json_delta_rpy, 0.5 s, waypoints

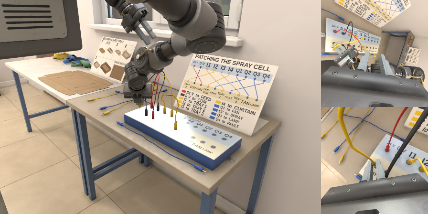R 497 91 838, 45 46 -77, 71 -71 0, 10. L 521 49 1105, 25 -62 -74, 0 -77 64, 30. Base. Camera -83 -600 1208, 66 64 -40, 70 -71 1

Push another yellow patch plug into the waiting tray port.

{"right": {"position": {"x": -0.3, "y": -0.3, "z": -18.7}, "rotation": {"roll": -0.3, "pitch": -0.3, "yaw": 0.0}, "grip": 0.00}, "left": {"position": {"x": 0.0, "y": 0.1, "z": 0.0}}}
